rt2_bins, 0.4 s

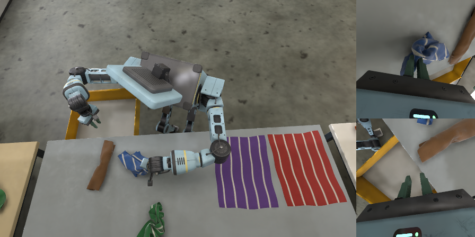R 427 -343 968, 9 11 -99, 100 -3 9, 24. L 551 31 894, 0 -39 -92, 1 -92 39, 9. Base. Camera 707 327 2000, -41 -20 -89, -34 94 -5

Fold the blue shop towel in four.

0 128 128 128 128 128 128 200 127 168 109 125 128 127 243 128 128 128
